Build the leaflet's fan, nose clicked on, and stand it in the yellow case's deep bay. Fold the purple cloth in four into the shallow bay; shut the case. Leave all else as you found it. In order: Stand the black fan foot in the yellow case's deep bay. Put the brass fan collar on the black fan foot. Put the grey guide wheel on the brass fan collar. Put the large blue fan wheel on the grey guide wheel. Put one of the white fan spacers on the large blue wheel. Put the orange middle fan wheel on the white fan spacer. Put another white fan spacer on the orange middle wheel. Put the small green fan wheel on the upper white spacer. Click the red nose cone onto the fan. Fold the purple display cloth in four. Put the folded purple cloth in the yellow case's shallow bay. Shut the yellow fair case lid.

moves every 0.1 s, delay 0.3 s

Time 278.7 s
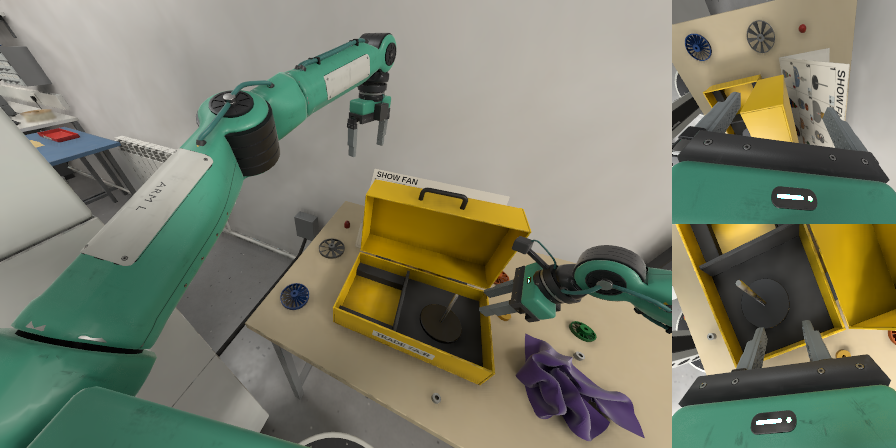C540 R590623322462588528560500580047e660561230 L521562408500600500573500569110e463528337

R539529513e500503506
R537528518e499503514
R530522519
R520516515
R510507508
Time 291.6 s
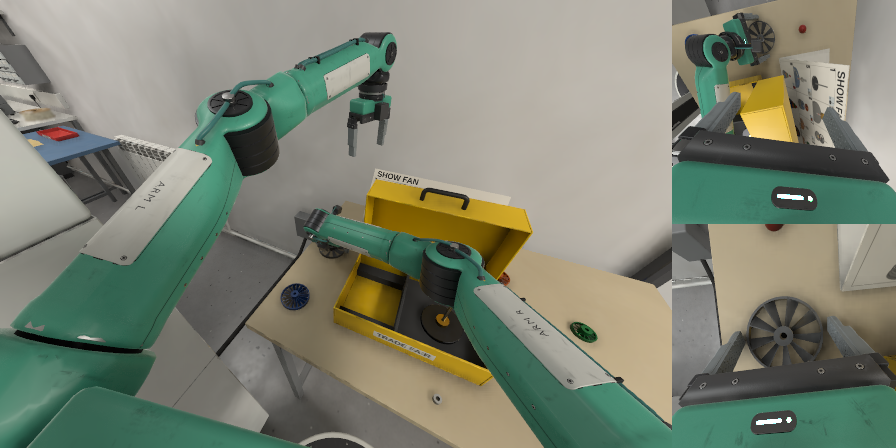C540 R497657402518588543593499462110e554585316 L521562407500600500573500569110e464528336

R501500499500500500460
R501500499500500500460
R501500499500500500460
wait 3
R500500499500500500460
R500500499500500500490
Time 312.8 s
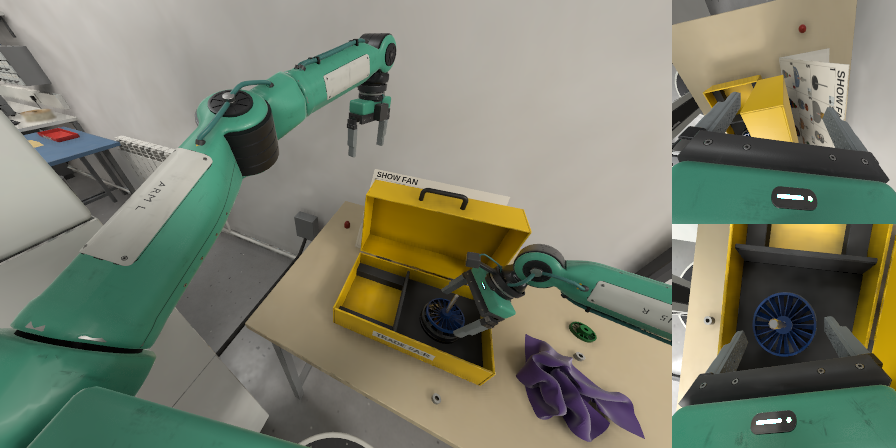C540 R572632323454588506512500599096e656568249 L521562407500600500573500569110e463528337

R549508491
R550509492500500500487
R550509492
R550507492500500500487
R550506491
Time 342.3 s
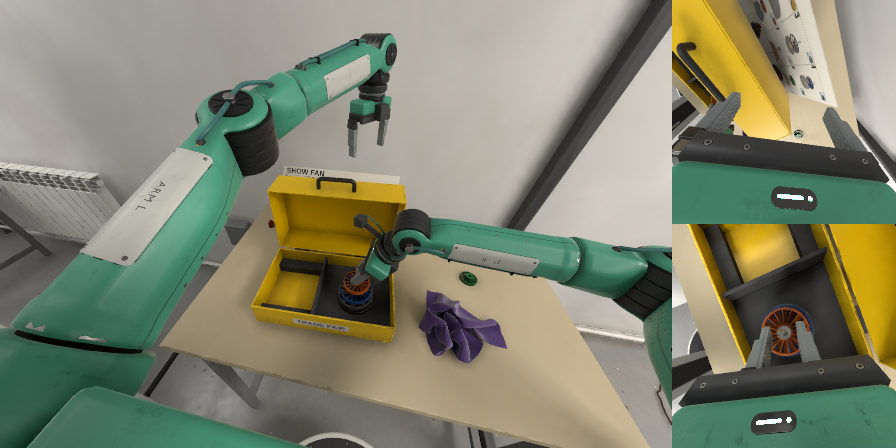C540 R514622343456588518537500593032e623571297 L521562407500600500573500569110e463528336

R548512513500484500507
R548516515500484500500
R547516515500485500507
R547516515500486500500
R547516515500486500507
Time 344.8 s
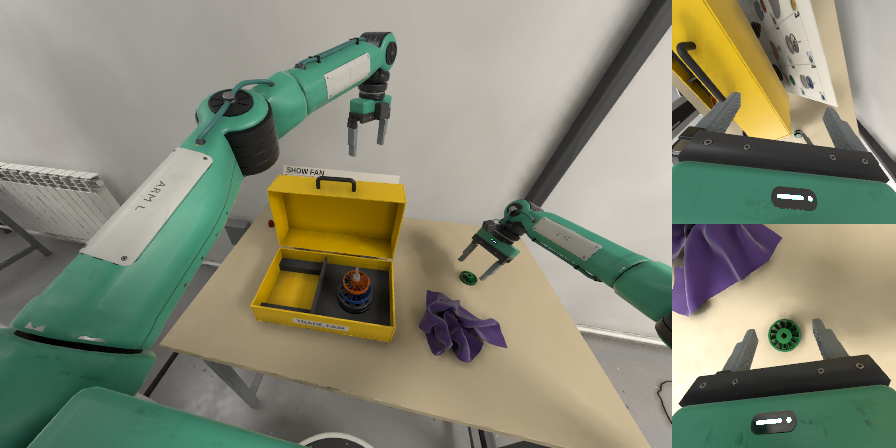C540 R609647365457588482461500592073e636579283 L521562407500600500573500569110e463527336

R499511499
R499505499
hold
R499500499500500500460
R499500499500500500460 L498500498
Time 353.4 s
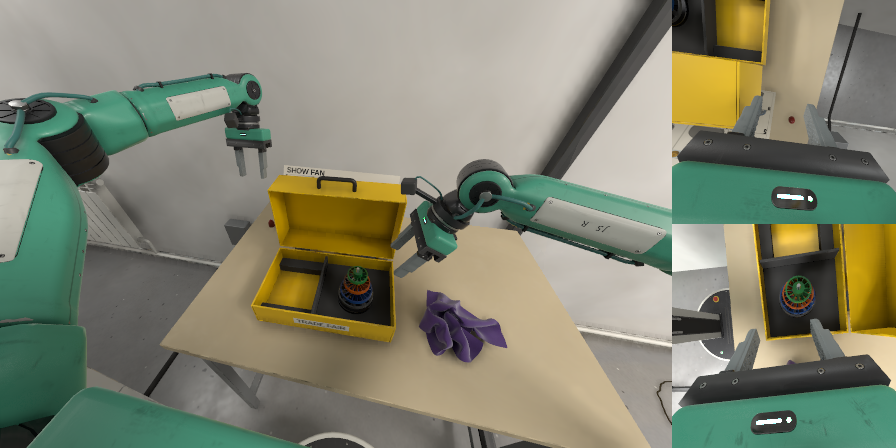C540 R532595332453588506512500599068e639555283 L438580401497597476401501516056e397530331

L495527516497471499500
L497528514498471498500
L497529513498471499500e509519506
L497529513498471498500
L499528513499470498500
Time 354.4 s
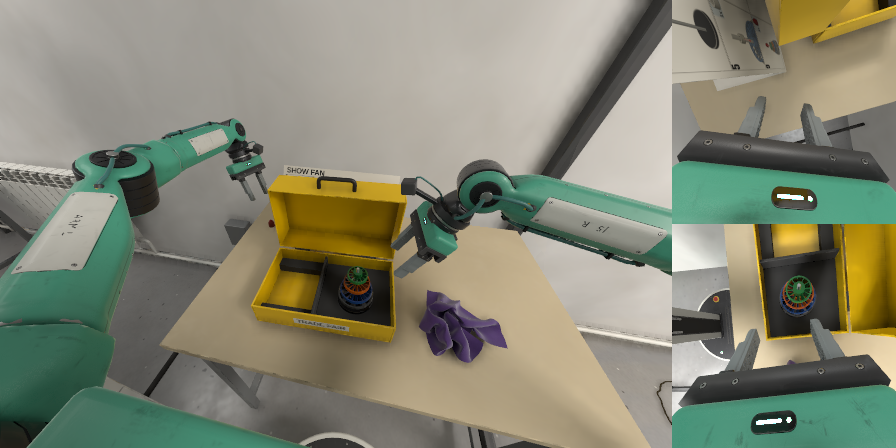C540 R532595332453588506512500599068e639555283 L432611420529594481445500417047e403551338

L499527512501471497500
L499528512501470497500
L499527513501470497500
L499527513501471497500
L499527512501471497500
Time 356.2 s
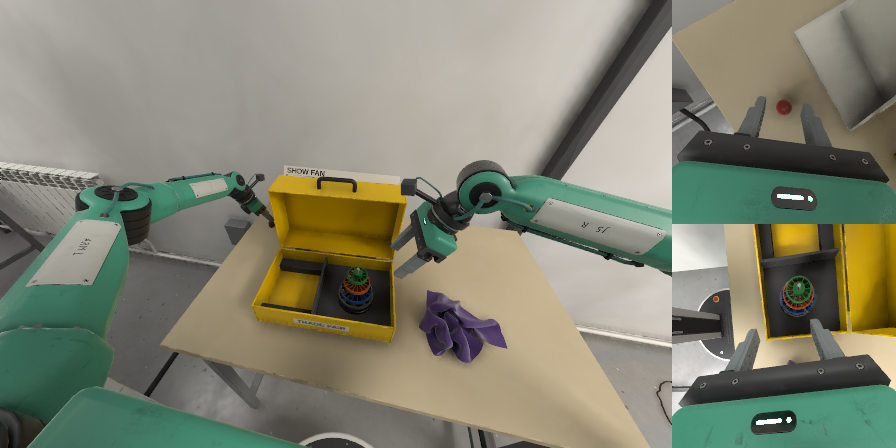C540 R532595332453588506512500599068e639556283 L429646437538588528561499421047e394565334

hold
hold
L501512498501499501500
L502524497
L502525498
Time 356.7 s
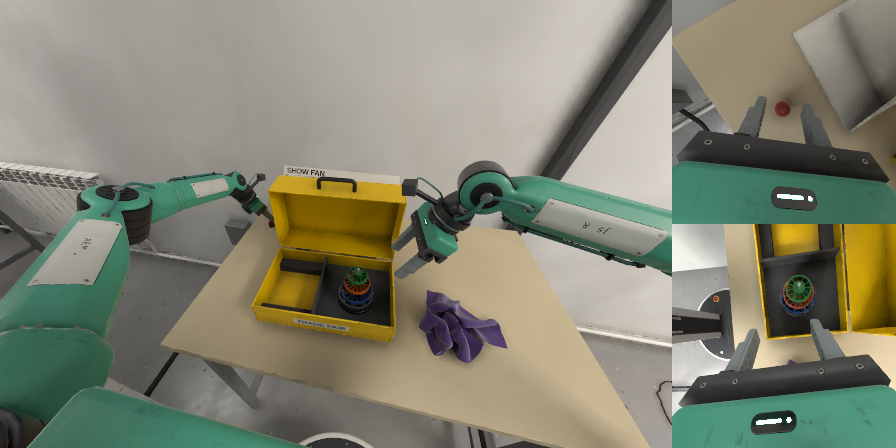C540 R533595332453588506512500599068e639556283 L430646437538588528561499421047e395565335

L501518499
L500509498
hold
R500499499
L500500498500500500460
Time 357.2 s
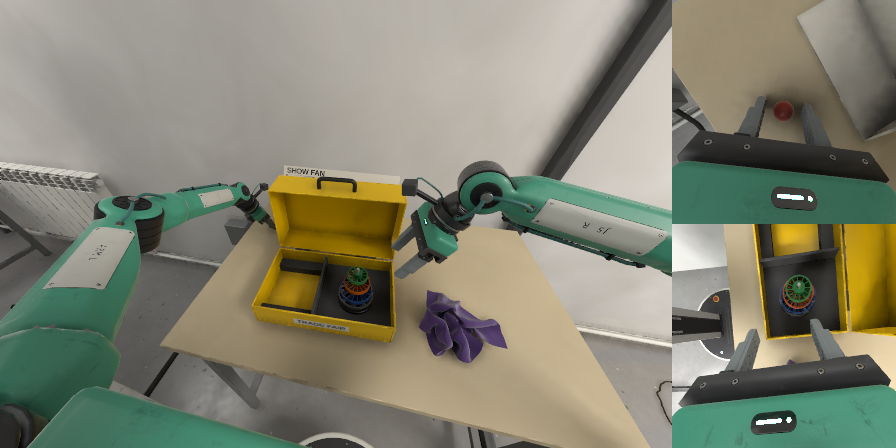C540 R533595332453588506512500599068e639556283 L431656437537588529561500421047e397571335

L500500498500500500460
L499500499500500500463
hold
hold
hold
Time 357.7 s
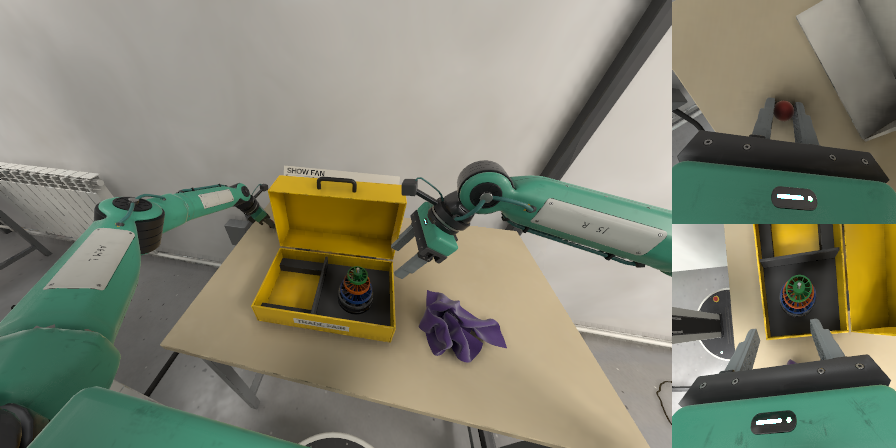C540 R533595332453588506512500599068e639556283 L431656437537588529561500421025e397572335

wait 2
L500487498
L501472497500501501500
L503457494500504500500e492473498
L506451489500508500500
L508448485500511500500
L510448483500512500500
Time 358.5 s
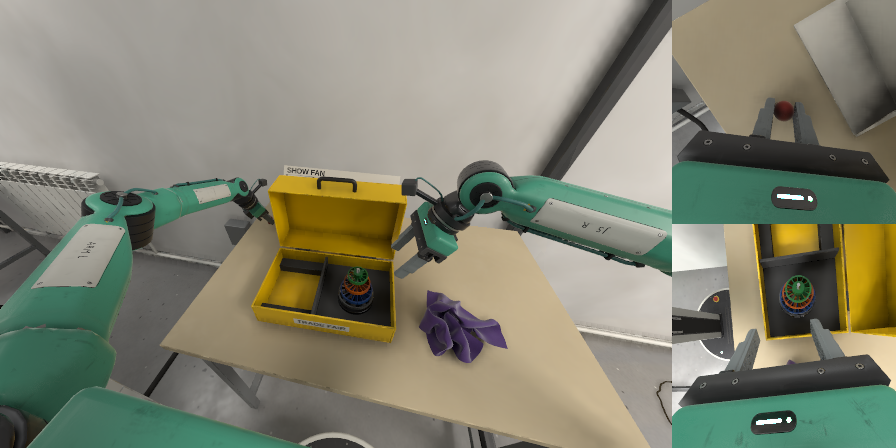C540 R533595332453588506512500599068e639556283 L431649436537588529560501420025e395568334

L510448483499513500500
L510448483499513500500e497478497
L512448484500512500500e499476497
L513448483500512500500e500478497
L513449483499512500500
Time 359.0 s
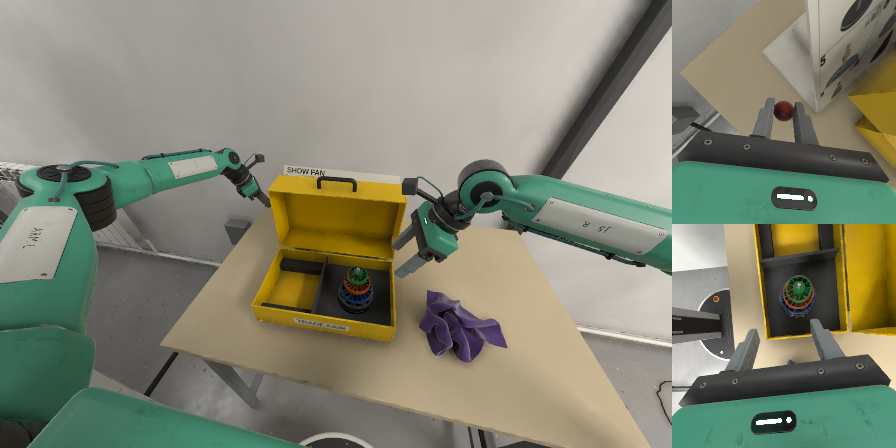C540 R533595332453588506512500599068e639556283 L435621429542588520542501409025e387553330

L514449483499511500500
L517451482500510500500
L519452481500510500500e506480499
L522454479500510500500e508479499
L525456477500510500500e509481500
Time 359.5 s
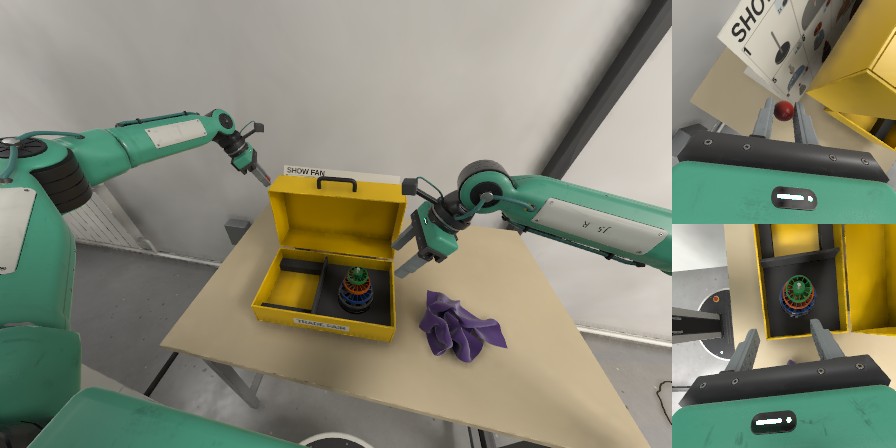C540 R533595332453588506512500599068e639556283 L442594420546588511522500402025e385541327

L528461475499510500500
L532465473499510500500
L535472470500509500500
L538479467500508500500e508487500
L539488465500508500500e508489501
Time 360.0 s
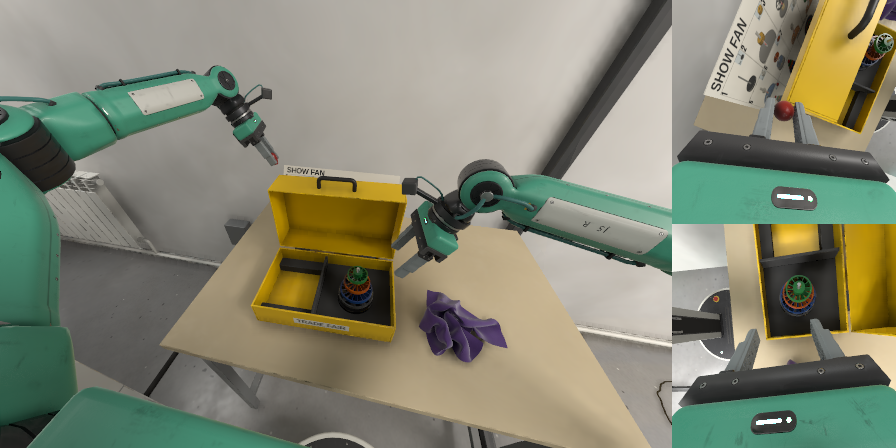C540 R533595332453588506512500599068e639556283 L456570408547588502503500400025e386530325

L540495464500508500500e508493502
L539503463500508500500e507497503
L537509463500507500500e507499504
L535516464499507499500e507501505
L533521464499507499500
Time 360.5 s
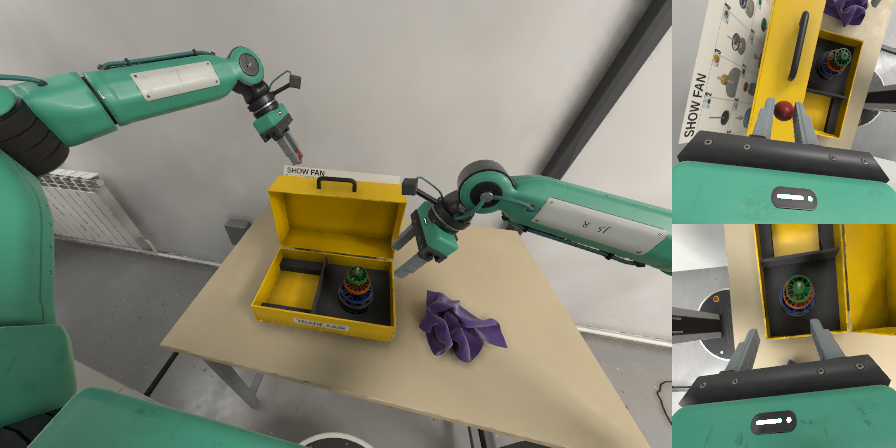C540 R533595332453588506512500599068e639556283 L477563390546589495487501401025e389523324

L530526464500506500500
L528529465500505500500
L525532466500505499500
L522535467500505500500e509508508
L519538468500505500500e510508508
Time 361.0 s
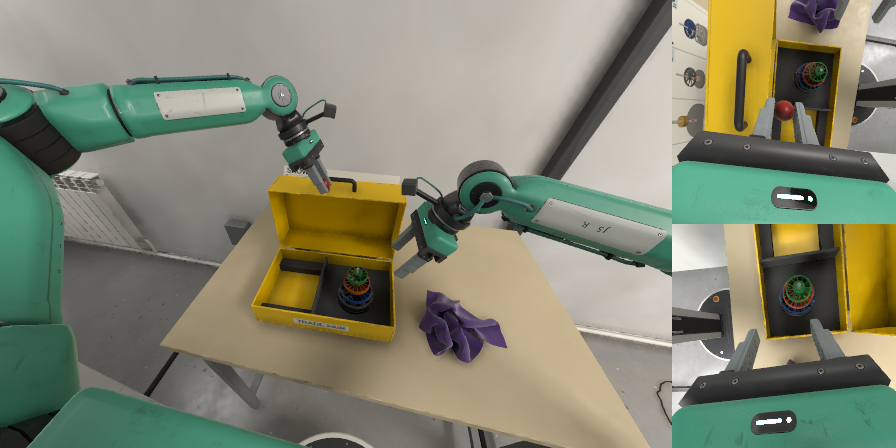C540 R533595332453588506512500599068e639556283 L495575371545589489475500403025e392524326

L516539470500505500500e510510509
L512542471500504500500e510513510
L510541473500503499500e508514509
L507535478500503499500
L504525484
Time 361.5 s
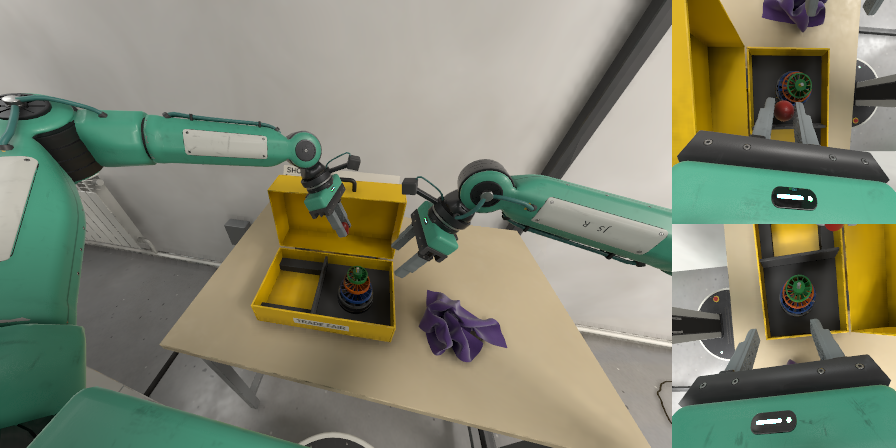C540 R532595332453588506512500599068e639556283 L506596354543589485466500406025e396528330

L502513492500501500500
hold
hold
L499499499
hold
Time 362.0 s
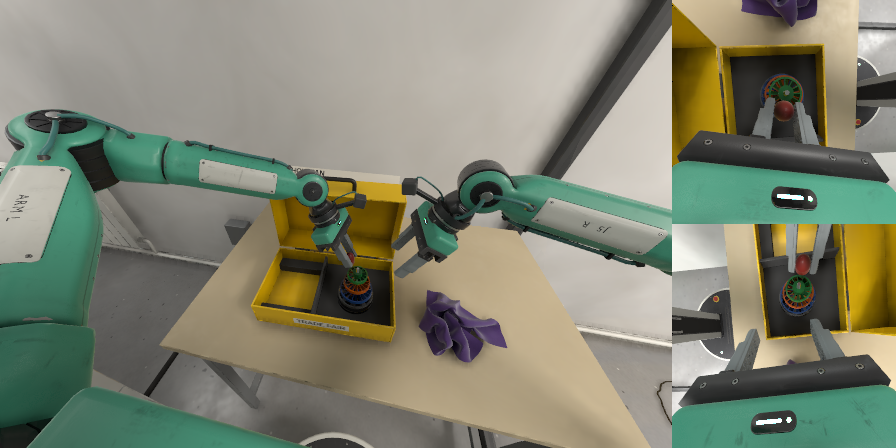C540 R532595332453588506512500599068e639556283 L509610345544588483463501407025e399533333

hold
L499500499
hold
hold
L499499499
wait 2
L510500494
L519502490
L515506491
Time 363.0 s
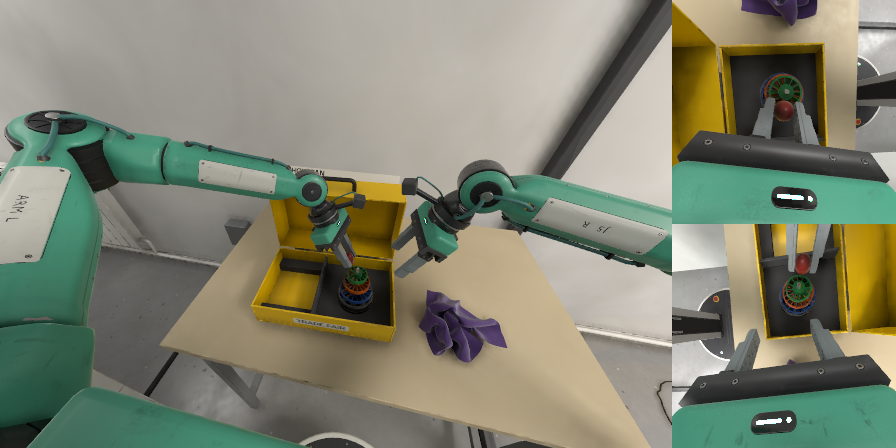C540 R533595332453588506512500599068e639556283 L509610346544588483463500407025e399533333

L506508495
L501509498
L499508499
L499504499
hold
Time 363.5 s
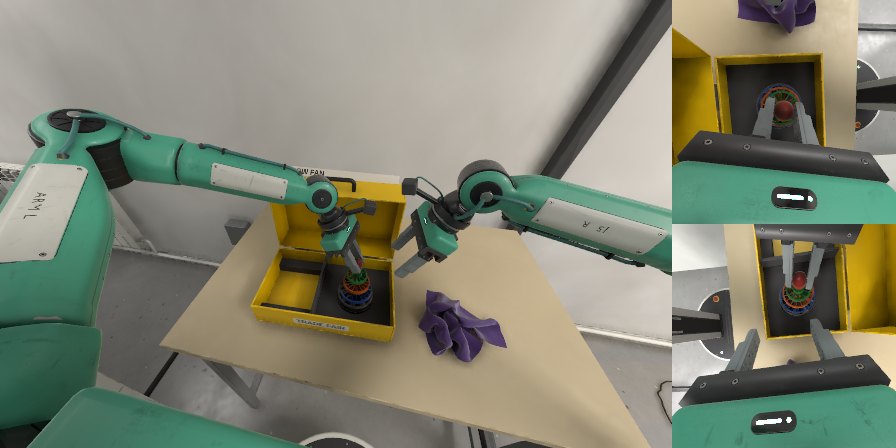C540 R532595332453588506512500599068e638556283 L514613343543588483463500407025e404534335

hold
L499503499e504499501
L499506499e505501502
L499507499
L499509499
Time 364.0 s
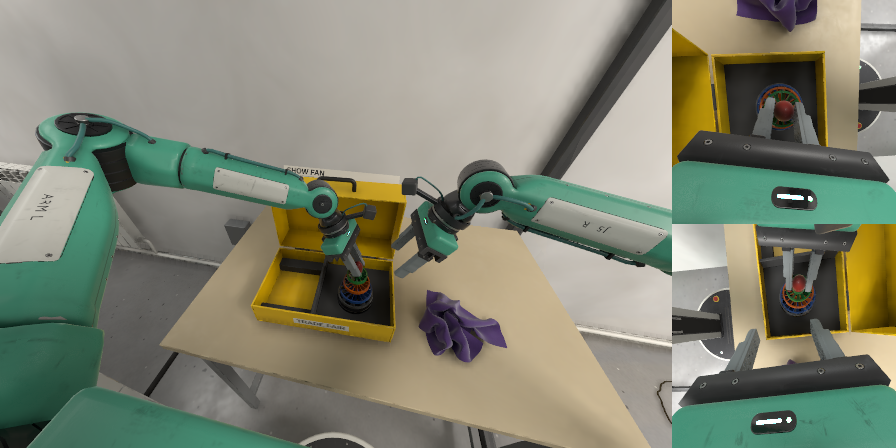C540 R532595332453588506512500599068e638556283 L514615343544588483463501407025e404535336

L499510500
hold
hold
L499504499
L499498499
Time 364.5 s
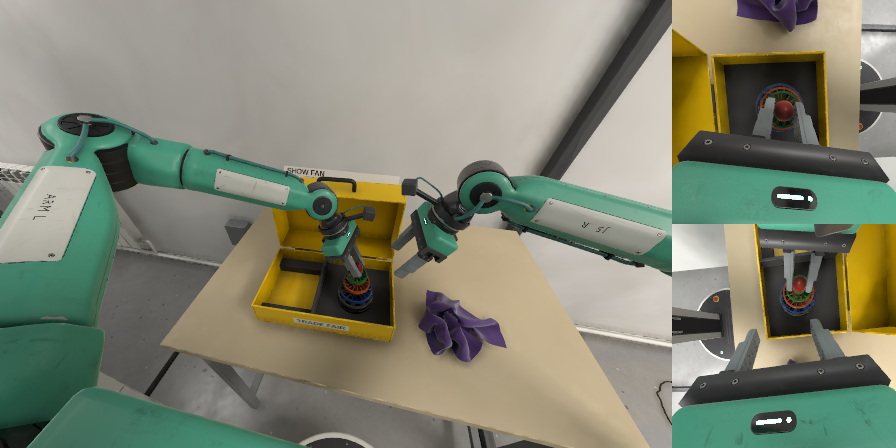C540 R533595333453588506512500599068e639556284 L515616343544588483463501407025e405535337

L499490499
L499482499
L500478498
L500479498
L499485499
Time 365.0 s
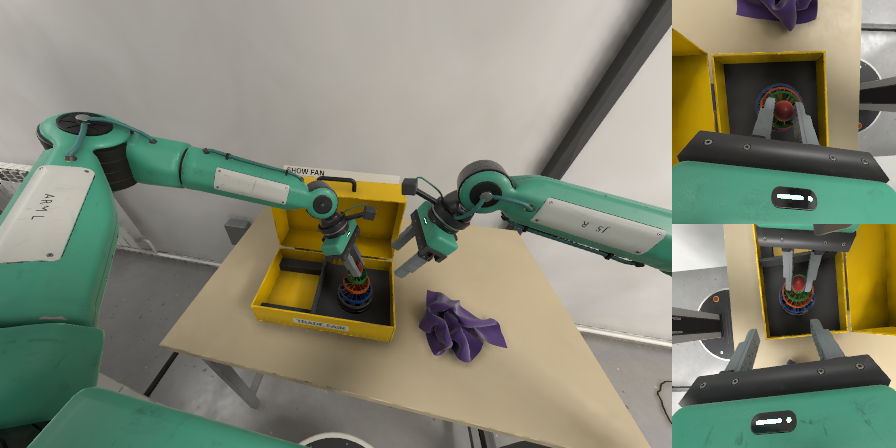C540 R532595332453588506512500599068e638556283 L514615343544588483463500407025e405534335

hold
hold
hold
L500498499500500500500
L499498499500501500500
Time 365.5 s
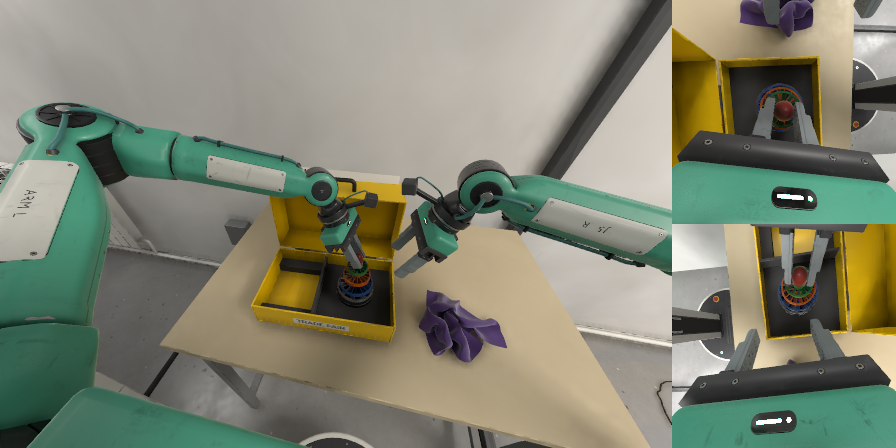C540 R532595332453588506512500599068e639556283 L514608343543588483463500407025e403531334

L494496498500508500500
L488494498500517500500e496510501
L484493499500524500500e496513502
L481491499500529500500e498514503
L480489499499531500500e502511504
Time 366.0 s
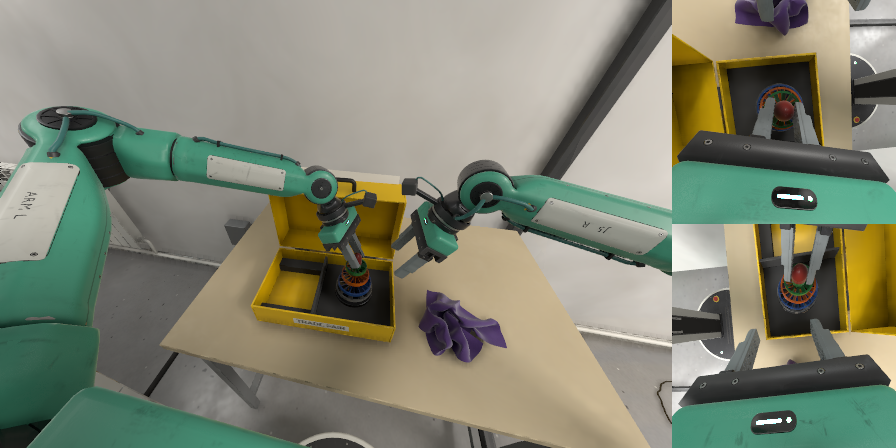C540 R532595332453588506512500599068e638556283 L513607343542589479455500411025e403532334

L481490498499531500500e505507504
L481490498500532500500e509506505
L481491498500532500500e510505505
L481492499500531500500e511503505
L481495499500531500500e512502505
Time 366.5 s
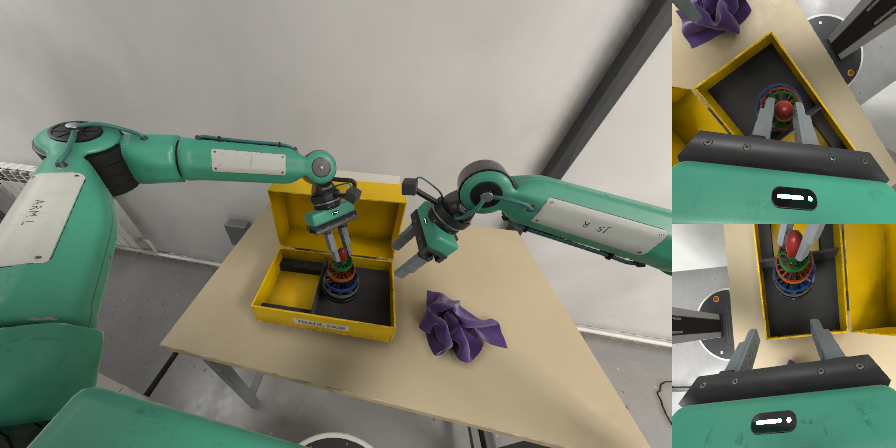C540 R532595332453588506512500599068e639556283 L503603342524588460414500448025e402537335

L481497500500532500500e512503505
L481498500500532501500e513502505
L482500501500531501500e511501504
L482501501500531500500e511502504
L482501502500531500500e508502503
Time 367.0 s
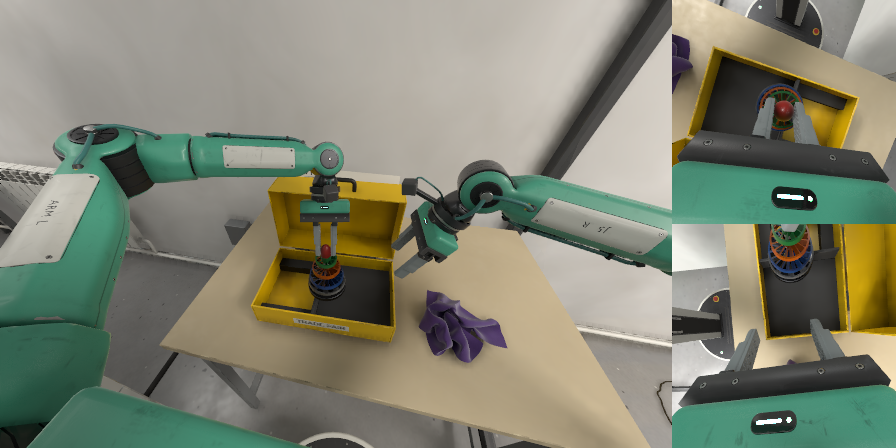C540 R532595332453588506512500599068e639556283 L492601343498588453400501507025e406539337

L483501503500531500500e509501503
L484501504500531500500e509497502
L485501505500532501500e507486499
L485500506501532500500e509478497
L486499506501531500500e507479496
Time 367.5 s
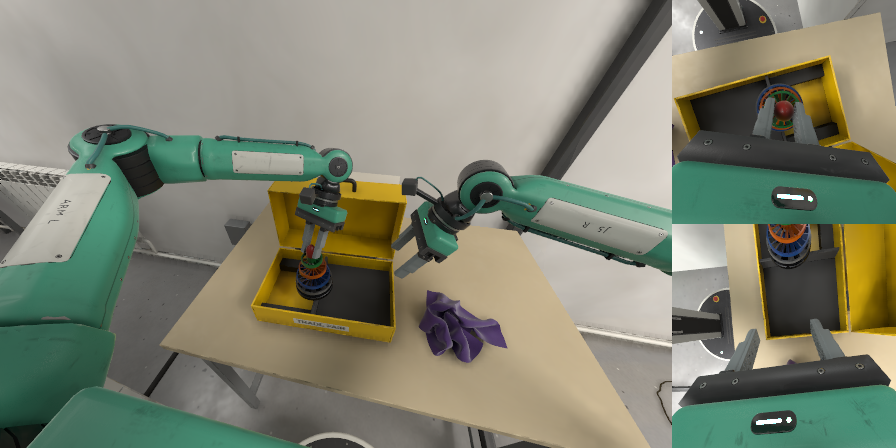C540 R532595332453588506512500599068e639556283 L483603344472588462421501562025e410540339

L486498506500531500500e503488497
L487499507500531500500e498495498
L487499507500531500500e494497497
L488498507500531500500e493499497
L489498507500531500500e490499496
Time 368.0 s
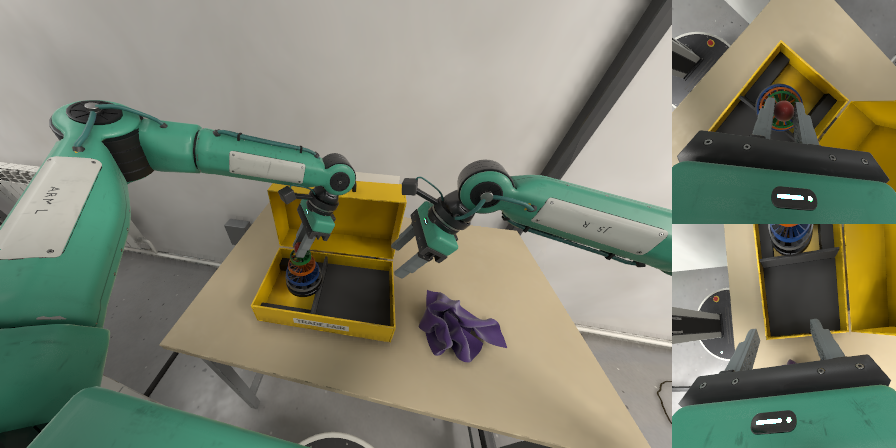C540 R532595332453588506512500599068e638556283 L475603348455588486470500596025e412531337

L490498507500531500500e487498495
L490498506500531500500e484498493
L491497506500530500500e482498492
L492497505501525500500
L495497503501518501500
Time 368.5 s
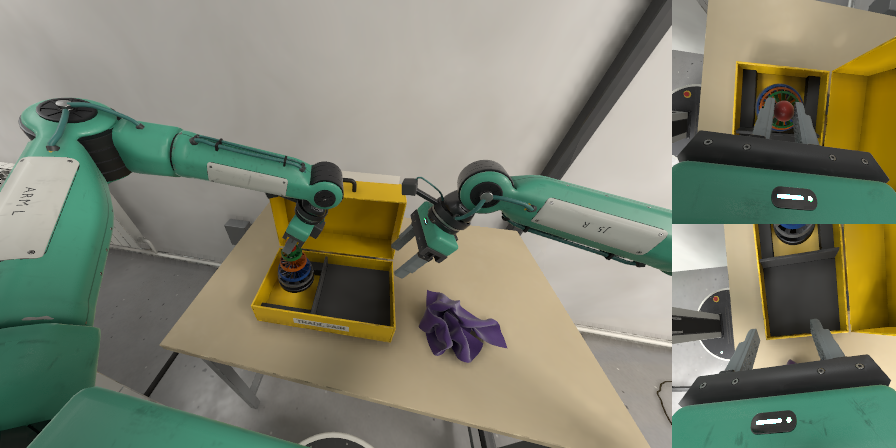C540 R532595332453588506512500599068e639556283 L469604353455588513530501596025e405530335

L498498501500510501500
hold
hold
hold
L500511498
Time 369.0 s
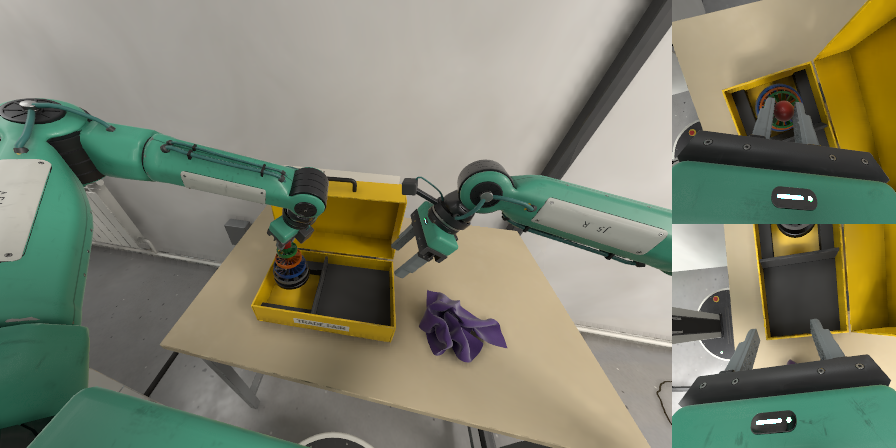C540 R533595332453588506512500599068e639556283 L466604355462588528561500579025e398529331

L500524498500500499500
L501532498
L501533498e507516508
L500526498
L500517498
L501511498
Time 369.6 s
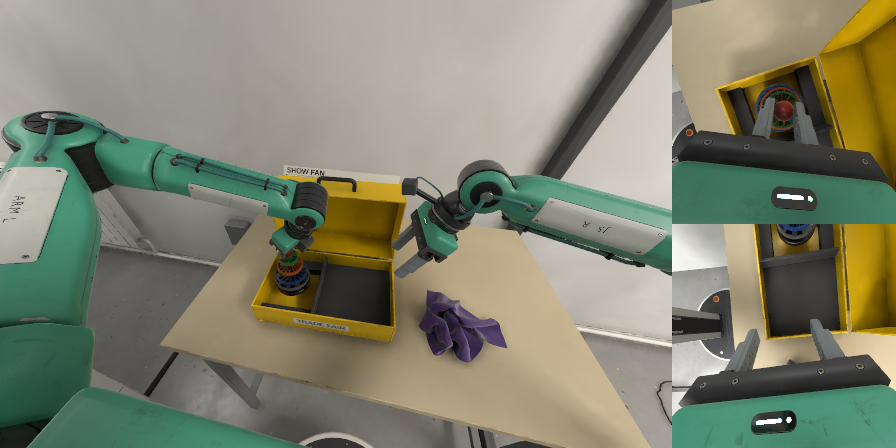C540 R533595332453588506512500599068e639556283 L466613355463589528560500580025e399535333

L500508499
L500503499
hold
hold
L499503500500500499521
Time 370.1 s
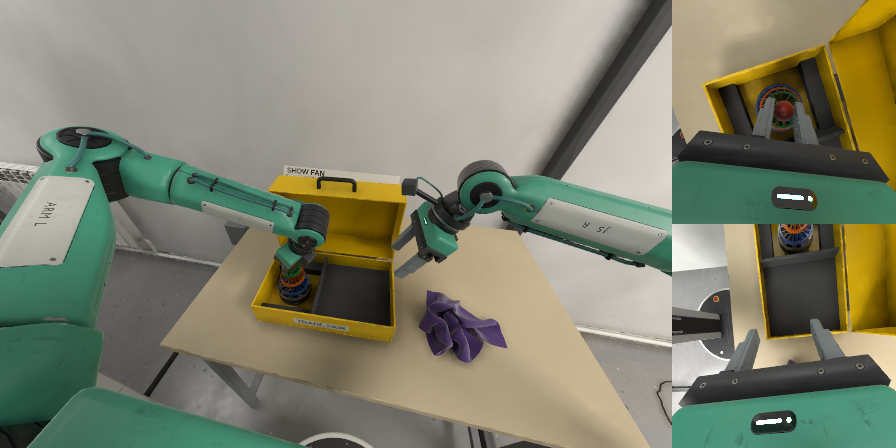C540 R532595332453588506512500599068e639556283 L466624355463588528561500580025e401540336

hold
L499502499
hold
L500496498
L504485495
